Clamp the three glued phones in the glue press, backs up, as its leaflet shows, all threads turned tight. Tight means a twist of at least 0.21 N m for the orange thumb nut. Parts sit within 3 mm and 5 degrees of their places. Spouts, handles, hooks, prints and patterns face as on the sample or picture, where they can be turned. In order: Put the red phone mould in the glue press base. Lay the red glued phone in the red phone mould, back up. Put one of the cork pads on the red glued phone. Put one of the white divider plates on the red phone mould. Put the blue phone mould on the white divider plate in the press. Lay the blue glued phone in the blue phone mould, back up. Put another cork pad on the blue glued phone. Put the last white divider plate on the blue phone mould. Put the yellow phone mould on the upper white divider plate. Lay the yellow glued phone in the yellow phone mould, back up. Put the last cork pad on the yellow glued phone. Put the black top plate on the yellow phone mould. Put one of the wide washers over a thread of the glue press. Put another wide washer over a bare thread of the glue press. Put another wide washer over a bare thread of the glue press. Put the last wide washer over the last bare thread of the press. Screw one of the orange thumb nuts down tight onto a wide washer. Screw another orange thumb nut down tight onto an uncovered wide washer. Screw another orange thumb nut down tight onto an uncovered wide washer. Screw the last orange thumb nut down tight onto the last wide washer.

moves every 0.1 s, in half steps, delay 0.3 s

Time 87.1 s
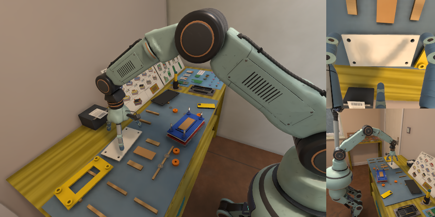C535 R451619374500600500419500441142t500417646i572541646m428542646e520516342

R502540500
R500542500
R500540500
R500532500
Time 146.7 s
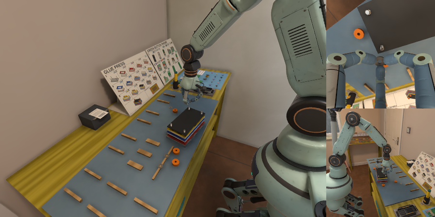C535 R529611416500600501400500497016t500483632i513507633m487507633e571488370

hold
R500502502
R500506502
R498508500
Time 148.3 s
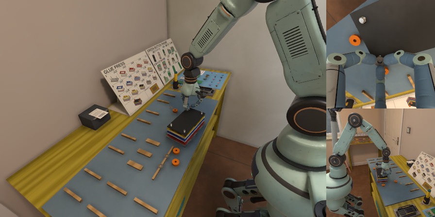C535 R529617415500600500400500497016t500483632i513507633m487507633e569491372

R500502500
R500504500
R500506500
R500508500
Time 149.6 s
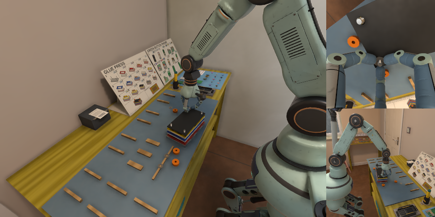C535 R529620415500600500400500497016t500483632i513507633m487507633e567492374

Rt500492500i508505500m492505500
Rt500495500i507504500
Rm496503500
Ri502501500
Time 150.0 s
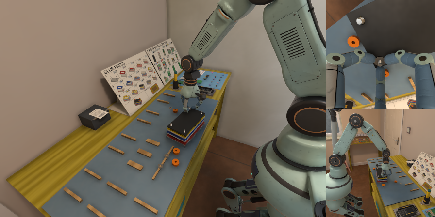C535 R529620415500600500400500497024t500478633i516509633m483509633e567492374

hold
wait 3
R498476501
R494456507
R476474533500494500500
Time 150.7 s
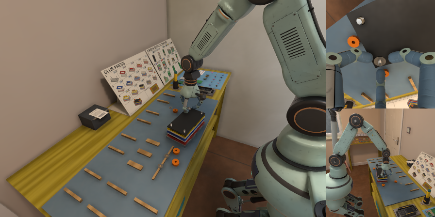C535 R529620415500600500400500497032t500476632i521512633m479512633e567492374

R456506564498486500500
R444530579498478500500
R444542579500474500500
R448546574502472500500
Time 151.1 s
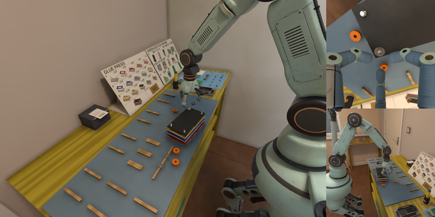C535 R526614418500600501400500495032t500476632i521512633m479512633e568491373

R451548571502472500500
R457544562502478500500
R463538551501484502500
R475532537501490502500
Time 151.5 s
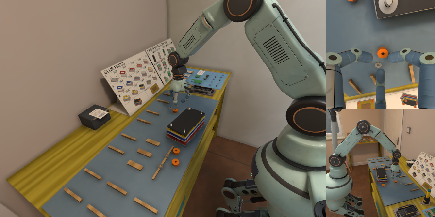C535 R515622435501600499403501477032t500476632i521512633m479512633e558504386

R484528525502494500500
R491516510
hold
R500500500
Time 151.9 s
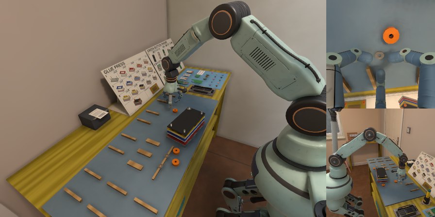C535 R507630447501600499406500465032t500476632i521512633m479512633e552517394

hold
hold
R500504500
R500508500
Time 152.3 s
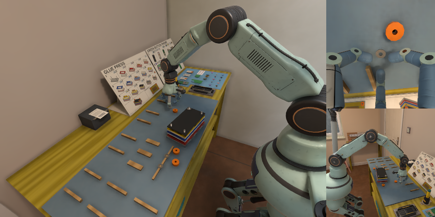C535 R506633448501600500407501464032t500476632i521512633m479512633e551519396

R500512500
R500512500
R500510500
R500510500
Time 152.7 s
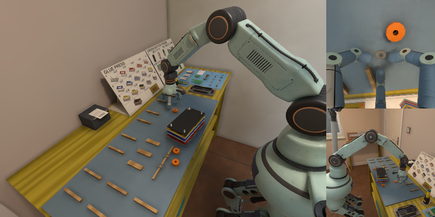C535 R506634448501600500407501464032t500476632i521512633m479512633e551519396

R500510500
R500510498
R500512498
R500512500
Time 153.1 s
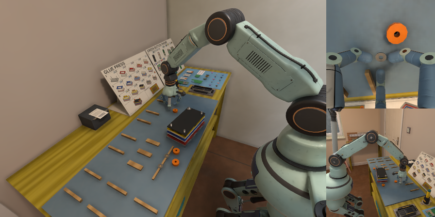C535 R506636448501600500407501464032t500476632i521512633m479512633e551521396

R500508502
R500504500
R500504500
R500504500
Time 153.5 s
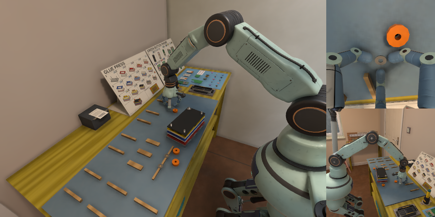C535 R506638448501600500407501464032t500476632i521512633m479512633e550522397

R500504500
R500504500
R500500500
hold
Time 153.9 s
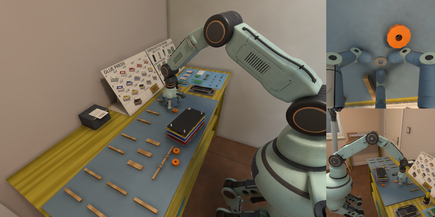C535 R506639448501600500407501464032t500476632i521512633m479512633e550523397

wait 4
Rt500502500i499500500m501499500
Rt500506500i496498500m504497500
hold
Ri496498500m505498500
Rt500503500i496498500m505498500
Rt500503500i496498500m505498500
Rt500503500i496497500m504497500
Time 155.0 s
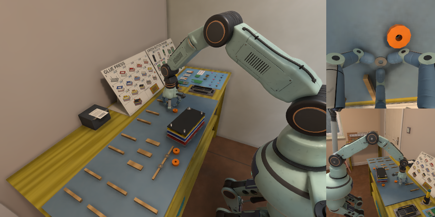C535 R506639448501600500407501464024t500481632i518510633m483510633e550523397

Rt500504500i496497500m504497500
Rt500499500i499500500m500499500
Rt500502498i497498497m503498497
Rt500503497i495497496m505497496
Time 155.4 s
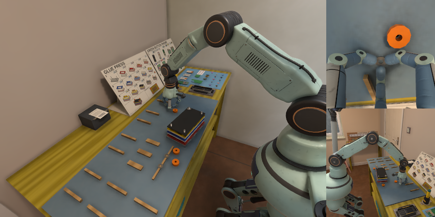C535 R506639448501600500407501464016t500484633i514508633m487508633e550523397

hold
hold
R500480500
R503458497
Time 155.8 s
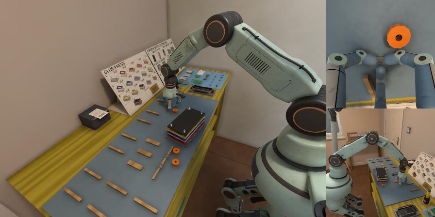C535 R506639448501600500407501464016t500484633i514508633m487507633e550523397

R517440481i495498497
R531434462
R545434447
R556440435
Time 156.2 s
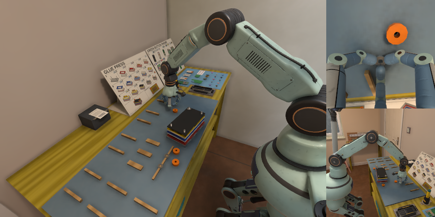C535 R506633447501600500407501464016t500484633i514508633m487507633e552516394

R562448430500500500500
R564454427
R565456425498500500500
R565458425
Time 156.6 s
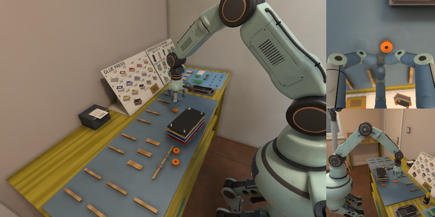C535 R515621437500600501407501464016t500484633i514508633m487507633e559504386

R567462425498500500500
R564470429
R557486433
R546502445
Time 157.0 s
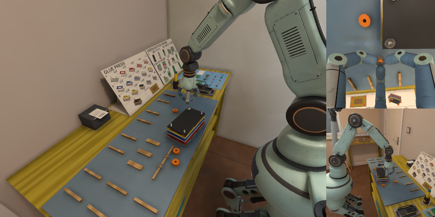C535 R529611421499600501407500464016t500484633i514508633m487507633e571490372

R531518466
R514528483
R506522493
hold
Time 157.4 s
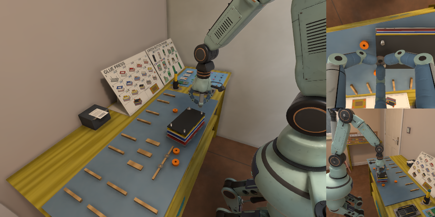C535 R542608406499600501407500464016t500484633i514508633m487507633e581482361

hold
hold
hold
R498504501
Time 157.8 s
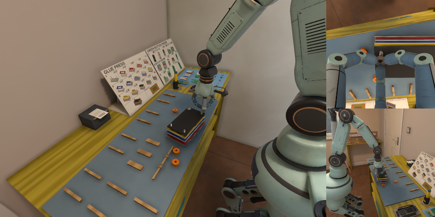C535 R543612404500600500407500464016t500484633i514508633m487507633e580483362

R498508500
R496510499
R496512499
R498512501
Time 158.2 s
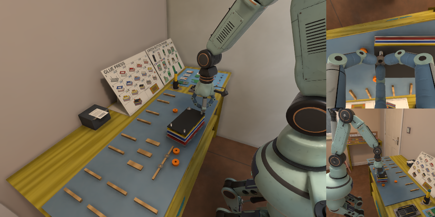C535 R543612404500600500407500464016t500484633i514508633m487507633e579483363

R500510500
R500510500
R500510500
R500508500
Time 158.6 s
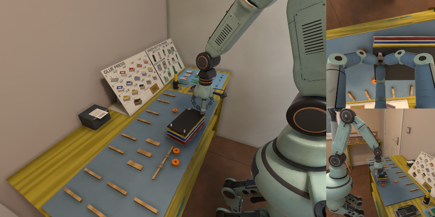C535 R543615404500600500407500464016t500484633i514508633m487507633e578484364

hold
R500504500
hold
R500504500
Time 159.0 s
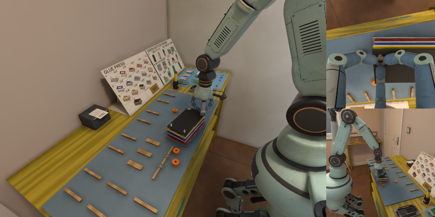C535 R543617404500600500407500464016t500484633i514508633m487507633e577485365

hold
R500502500
R500504500
R500506500
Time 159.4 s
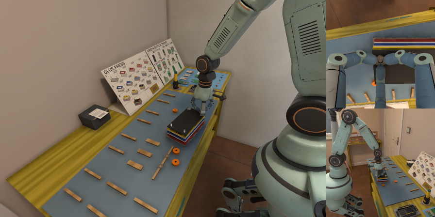C535 R543617404500600500407500464016t500484633i514508633m487507633e576485365

R500506500
R500508500
R500508500
hold
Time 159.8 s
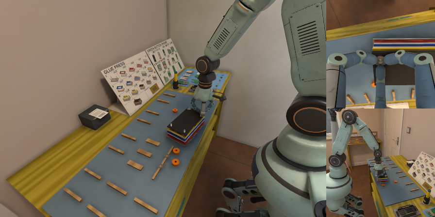C535 R543618404500600500407500464016t500484633i514508633m487507633e576485366

hold
hold
Rt500501499i497499498m503499498
Rt500501500i499500500m501500500
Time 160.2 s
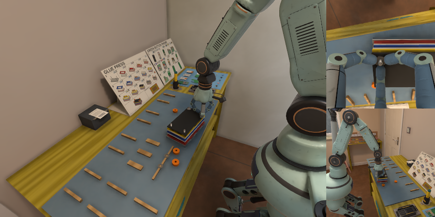C535 R543620404500600500407500464016t500484633i514508633m487507633e575486367

Rt500498500i502501500m498501500
Rt500495500i504502500m496502500
Rt500492500i507504500m492505500
Rm493504500
hold
Rt500499500
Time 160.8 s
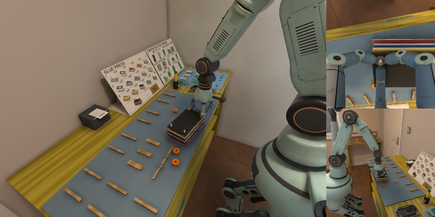C535 R543620404500600500407500464021t500481633i516509633m485509633e575486367

hold
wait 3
R498476500
R494454492
R473454465500496500500
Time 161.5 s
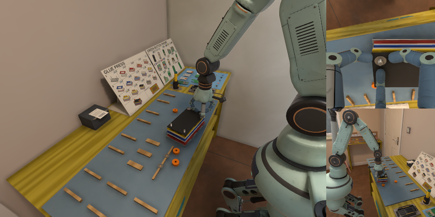C535 R543620404500600500407500464033t500476633i521512633m479512633e575486367

R449470439500494500500
R436486423500490500500
R433496419498488500500
R431502418498486501500
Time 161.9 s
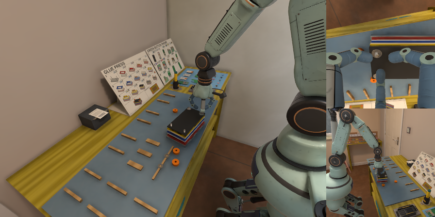C535 R540612401500600500407500463033t500476633i521512633m479512633e579483361

R429504418498484501500
R431504416498484501500
R431506416500484502500
R433506417500484500500
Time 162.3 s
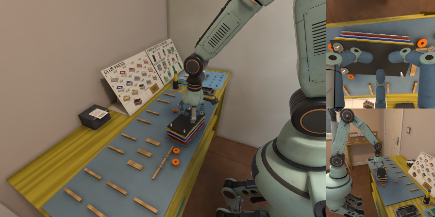C535 R526611384500600501411500455033t500476633i521512633m479512633e576483357

R431506416498484500500
R429510418498484501500
R434518421498486501500
R439532426498488501500
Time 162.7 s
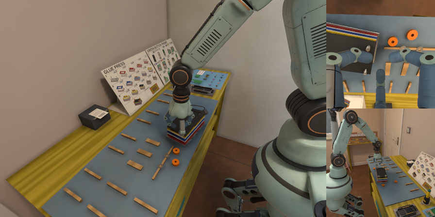C535 R511611367500600501417501444033t500476633i521512633m479512633e568485353

R446546434498490501500
R461556454
R479562477
R494554492
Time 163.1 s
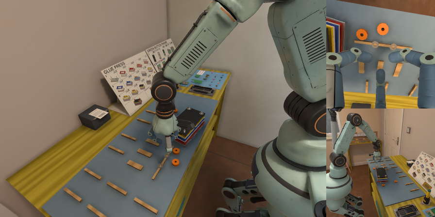C535 R496615350500600500423500436033t500476633i521512633m479512633e557491349

R499540498
R500522500
hold
R502500500
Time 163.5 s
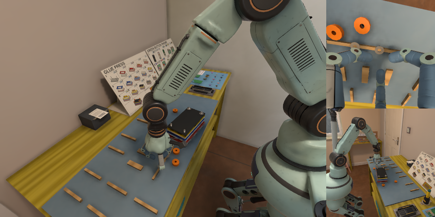C535 R491629343500600500425500434033t500476633i521512633m479512633e545499347

hold
hold
R500504500
R501510502
